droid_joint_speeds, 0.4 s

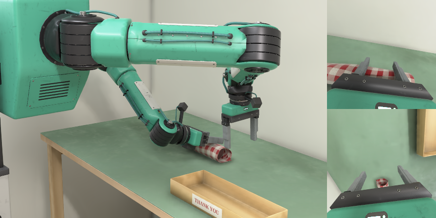R joints 91 48 -110 99 -97 68 -31, 606 -277 110, 7 -1 -100, -99 11 -7, 95. L joints 74 0 -124 82 -6 -78 -56, 668 -95 60, 96 -12 -24, -12 -99 1, 70. Torso joints 751. Base. Camera -565 -1323 611, 62 75 -25, 77 -63 1

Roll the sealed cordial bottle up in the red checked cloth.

[0.00, 0.00, 0.00, 0.00, 0.00, 0.01, 0.00, 0.14, -0.01, -0.12, -0.01, -0.51, 0.05, 0.40, 0.03, 0.37, -0.003, 0.000, 0.000, 0.000]
